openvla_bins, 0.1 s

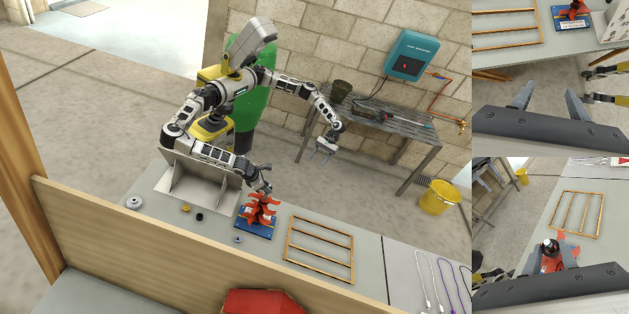R 140 133 1257, 58 48 65, 21 69 -70, 33. L 428 21 1528, -47 85 25, -76 -53 38, 60. Base. Camera 1169, 18 -73 -66

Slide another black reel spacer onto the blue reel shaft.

126 135 135 128 128 128 0 128 128 128 128 128 128 140 128 128 128
